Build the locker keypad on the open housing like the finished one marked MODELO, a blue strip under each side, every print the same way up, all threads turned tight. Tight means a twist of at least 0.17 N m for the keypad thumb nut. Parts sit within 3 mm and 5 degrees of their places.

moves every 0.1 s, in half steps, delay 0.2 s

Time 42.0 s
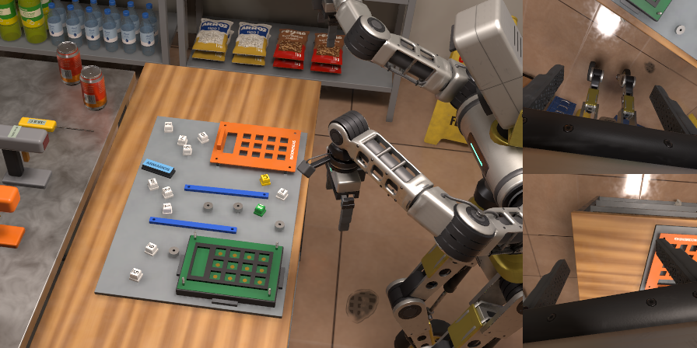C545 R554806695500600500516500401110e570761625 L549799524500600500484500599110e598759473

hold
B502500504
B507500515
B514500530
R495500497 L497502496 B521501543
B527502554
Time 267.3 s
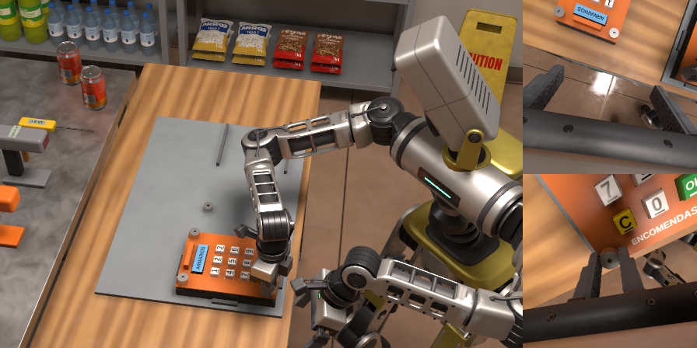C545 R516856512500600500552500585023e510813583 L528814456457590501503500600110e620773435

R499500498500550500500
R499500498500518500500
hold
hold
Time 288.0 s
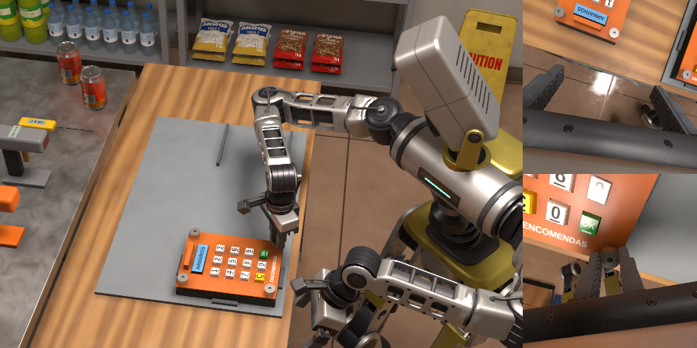C545 R520855546500600500467500594023e515808618 L528814456457590501503500600110e620773435

R500500500500614500500
R500500500500612500500
R500500500500600500500
R499500498500582500500
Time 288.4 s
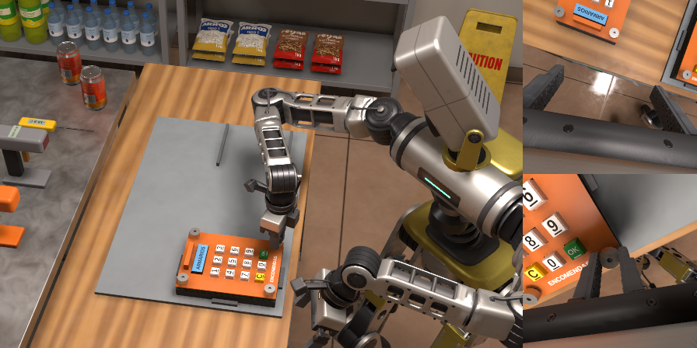C545 R520855546500600500551500586023e515809618 L528814456457590501503500600110e620773435

R499500498500550500500
hold
hold
hold
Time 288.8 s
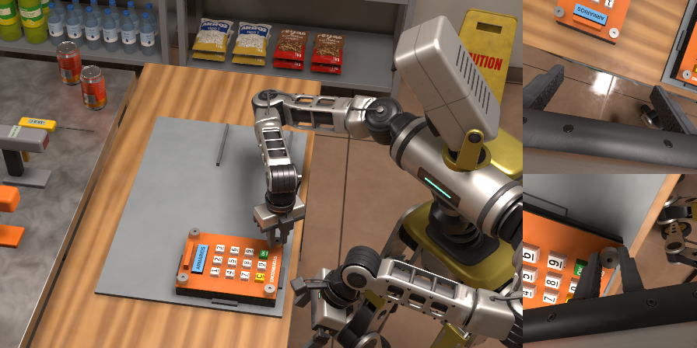C545 R520855546500600500591500542023e515810617 L528814456457590501503500600110e620773435

R500500500500490500510
R500500500500474500508
R500500500500436500500
R500500500500402500500e498490501
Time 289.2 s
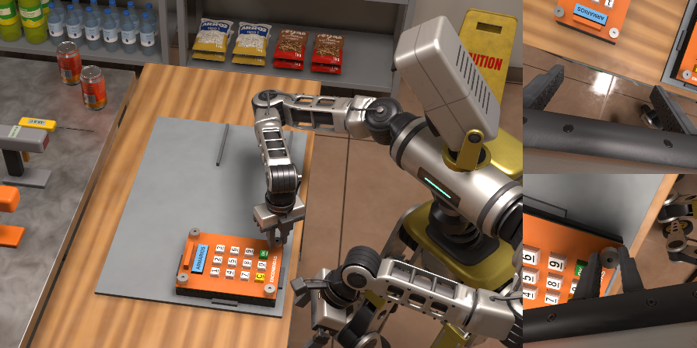C545 R520855546500600500590500543029e515810617 L528814456457590501503500600110e620773435

R500500500500388500500
R500500500500384500500
R500500500500382500500
R500500500500382500500
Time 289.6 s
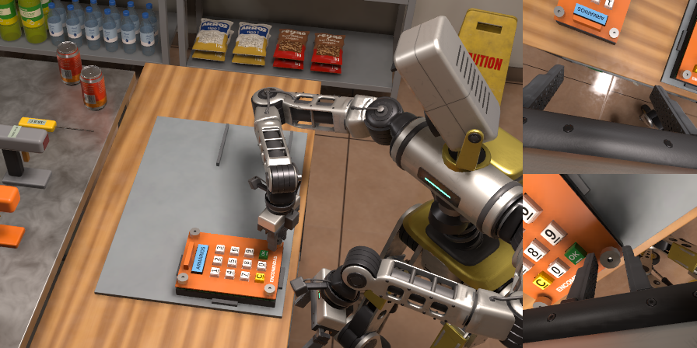C545 R520855546500600500546500589033e515809617 L528814456457590501503500600110e620773435

R500500500500384500500
R500500500500384500500
R500500500500384500500
R500500500500384500500e499490502
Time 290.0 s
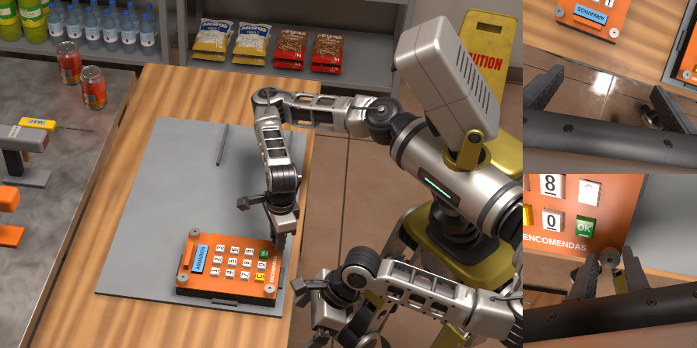C545 R520855546500600500459500591031e515809617 L528814456457590501503500600110e620773435

R500500500500384500500
R500500500500384500500
R500500500499384498500
R500500500500384500500
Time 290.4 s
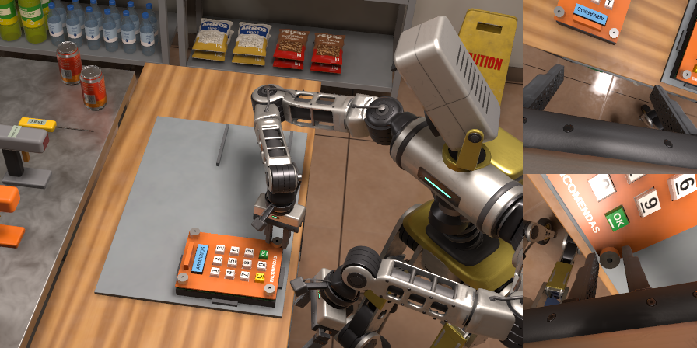C545 R520855546500600500403500526031e514807618 L528814456457590501503500600110e620772435

R500500500500384500500
R500500500500382500500
R500500500500382500500
R500500500500384500500
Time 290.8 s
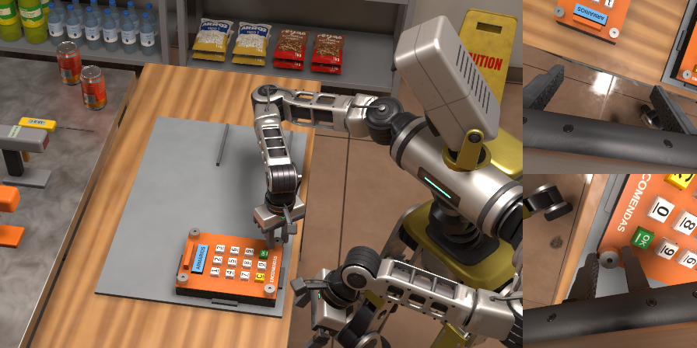C545 R520855546500600500419500442031e514807618 L528814456457590501503500600110e620773435

R500500500500384500500e498490501
R500500500500384500500
R500498500500384500500
R500500500500384500500
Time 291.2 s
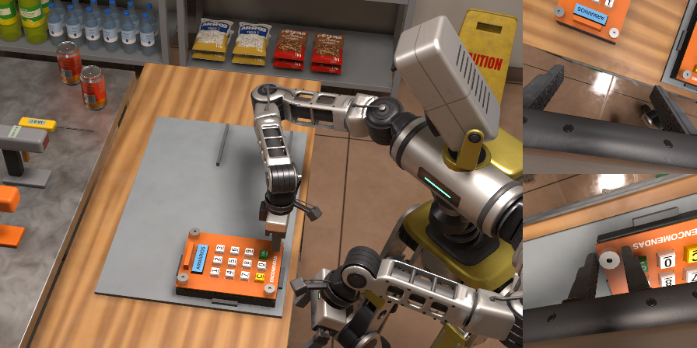C545 R520855546500600500494500400031e514806618 L528814456457590501503500600110e620773435

R498500501500384500500
R498500501500386500500
R500500500500396500500
R500500500500416500487
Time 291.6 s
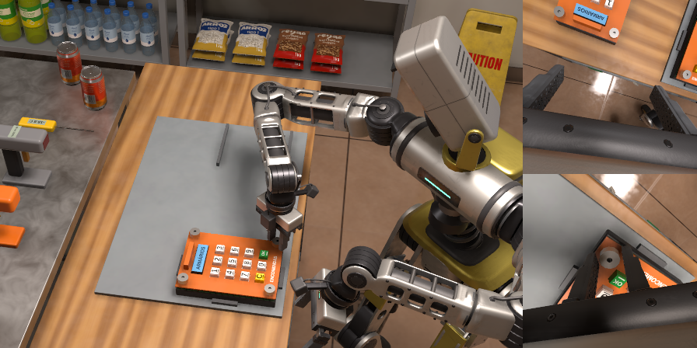C545 R520855546500600500574500433031e514805618 L528814456457590501503500600110e620773435

R500500500500460500500
R500500500500510500500
R500500500500560500500
R500500500500598500500e499496498
